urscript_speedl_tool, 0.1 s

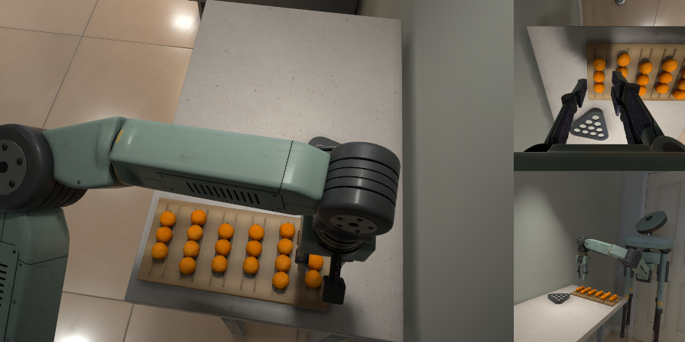R 93 602 151, 0 100 -1, -99 0 15, 39. Camera 713, 0 90 43, 100 0 0

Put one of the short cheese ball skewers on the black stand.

speedl(in_tool([-0.002, 0.002, 0.050, 0.00, 0.00, 0.00]), a=5)
rq_move(173)
